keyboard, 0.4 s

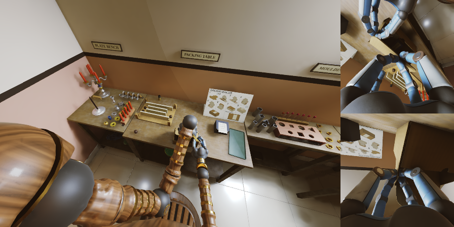R 232 859 480, 4 1 100, -82 -56 4, 1, tips 0 -10 177, 11 2 177, -1 11 177, -11 -2 178. L 125 767 462, 6 95 30, -18 31 -93, 76, tips 0 24 183, 8 2 177, 0 -72 179, -10 0 179. Base. Camera 1755, 0 75 66, 100 0 0

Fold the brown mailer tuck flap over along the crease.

R> x1 L> a1 f13 s6 i9 q1 l1 x20 thumb 0 -11 -5 index 1 -6 2
